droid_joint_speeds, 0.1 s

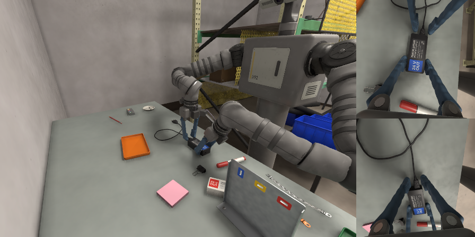R joints 69 33 -84 114 -148 116 121, 432 -103 32, 0 -4 -100, -99 -17 1, 30. L joints 39 35 -59 120 -145 88 -38, 420 9 24, 9 -52 -85, -99 -17 1, 49. Camera 779 534 450, -37 -83 -41, -91 41 -1

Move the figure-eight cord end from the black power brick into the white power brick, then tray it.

[0.09, -0.15, -0.18, -0.04, -0.14, 0.11, 0.10, 0.76, -0.19, 0.09, 0.17, 0.01, 0.19, -0.26, -0.09, 0.69]
